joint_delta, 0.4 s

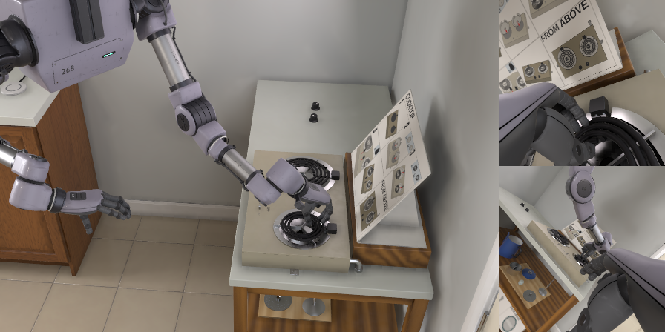R joints -39 7 137 59 -62 -68, 249 -121 162, 27 34 -90, 42 81 42, 96, tips 15 -12 123, 26 105 124, 5 106 125, -16 106 122, -40 102 103. L joints 30 -1 47 -40 -67 80, 591 351 77, -2 2 -100, -39 -92 -1, 24, tips 15 -29 124, 22 -67 125, 5 -67 125, -12 -43 55, -28 -40 51. Torso joints 736. Base. Camera 1309 -662 1219, -55 57 -61, 71 70 1

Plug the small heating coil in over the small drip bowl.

R502498499499498500500t500500500i500500500m500500500r500500500l500500500 L524506465503512505485t503467486i499517494m500516493r500500500l500500500 B500500500
